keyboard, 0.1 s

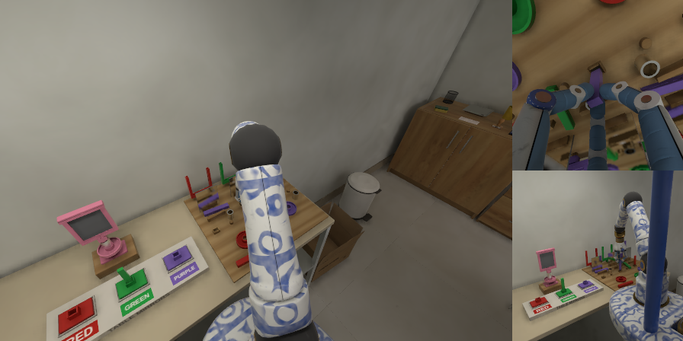R -33 664 601, 1 100 1, -91 0 42, 8, tips 0 -13 146, 10 5 146, -9 5 146. Base. Camera 1618, 0 65 76, 100 0 0

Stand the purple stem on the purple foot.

> r9 s1 x8
